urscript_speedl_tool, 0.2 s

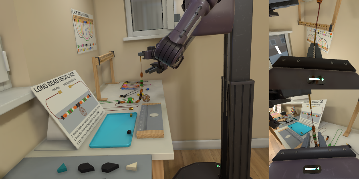R 74 225 1359, -76 20 -62, -63 1 78, 25. L 30 105 1314, -64 0 77, -77 -1 -64, 3. Base. Camera 417, -2 24 97, 100 8 0

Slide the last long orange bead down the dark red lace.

speedl(in_tool([0.000, 0.000, 0.000, 0.00, 0.00, 0.00]), a=5) # right
rq_move(196) # right
speedl(in_tool([0.000, 0.000, 0.000, 0.00, 0.00, 0.00]), a=5) # left
rq_move(255) # left
set_base([0.000, 0.000, 0.00])
